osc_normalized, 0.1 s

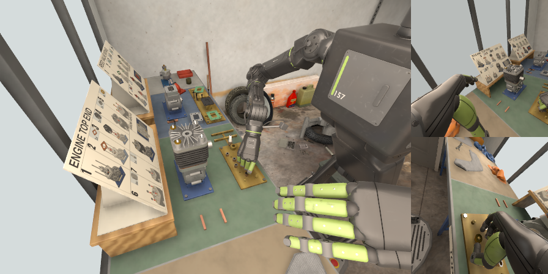R 307 -120 15, 0 1 -100, 62 78 0, 16, tips 18 25 106, 17 69 107, 6 44 74, -10 40 66, -21 39 60. L 411 231 359, 4 -51 -86, -88 38 -27, 96, tips 8 30 114, 22 -117 119, 4 -118 124, -14 -119 117, -38 -123 85. Base. Camera 610 320 623, -20 -73 -65, -95 30 -4

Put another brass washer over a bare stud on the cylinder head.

[0.000, 0.000, 0.000, 0.000, 0.000, 0.000, 0.66, 0.000, 0.000, 0.000, 0.000, 0.000, 0.000, 0.000, 0.000, 0.000, 0.000, 0.000, 0.000, 0.000, 0.000, 0.000, 0.000, 0.000, 0.000, 0.000, 0.000, 0.000, -1.00, 0.000, 0.000, 0.000, 0.000, 0.000, 0.000, 0.000, 0.000, 0.000, 0.000, 0.000, 0.000, 0.000, 0.000, 0.000, 0.000, 0.000, 0.000]
